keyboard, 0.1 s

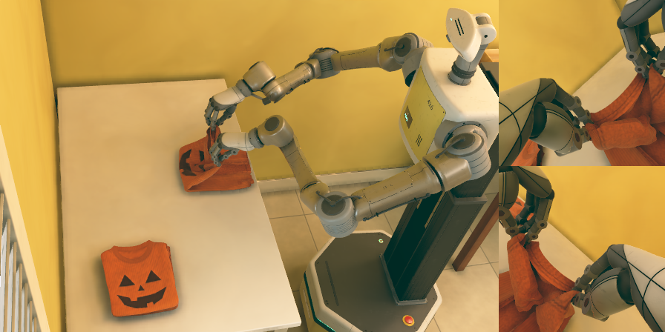R 56 1432 1528, -25 96 -13, -85 -28 -44, 0, tips 19 50 132, 25 61 136, 5 56 135, -11 52 132. L 79 1433 1376, -28 96 1, 96 28 -4, 0, tips 18 -49 132, 29 -60 135, 6 -59 135, -11 -54 131. Base. Camera 2365, 9 72 68, 99 -12 0

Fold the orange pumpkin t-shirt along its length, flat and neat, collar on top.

R> a1 s1 L> a1 s1 B -11 0 0.0
